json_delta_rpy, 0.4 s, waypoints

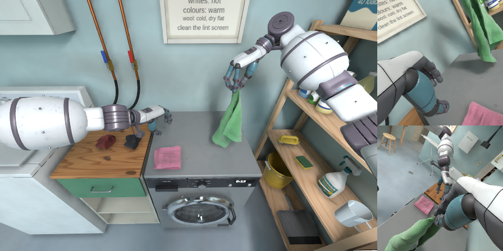R 742 -201 1236, -4 14 -99, -26 96 15, 0, tips 22 47 154, 31 65 156, 6 68 153. L 702 122 1053, 31 -22 -93, -76 53 -38, 50, tips 21 -23 153, 29 -94 155, 6 -93 155. Base. Head 0 40. Camera 161 0 1516, 76 0 -64, 0 -100 0

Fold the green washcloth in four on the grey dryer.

{"right": {"position": {"x": 0.0, "y": 0.0, "z": 0.1}, "thumb": {"thumb_x": 1.2, "thumb_y": 17.6, "thumb_z": -5.6}, "index": {"index_x": -1.6, "index_y": -13.1, "index_z": -4.7}, "middle": {"middle_x": 0.0, "middle_y": -0.1, "middle_z": 0.0}}, "left": {"position": {"x": -0.1, "y": 0.0, "z": 0.0}, "thumb": {"thumb_x": 0.1, "thumb_y": 0.3, "thumb_z": 0.0}, "middle": {"middle_x": 0.0, "middle_y": 0.1, "middle_z": -0.1}}}
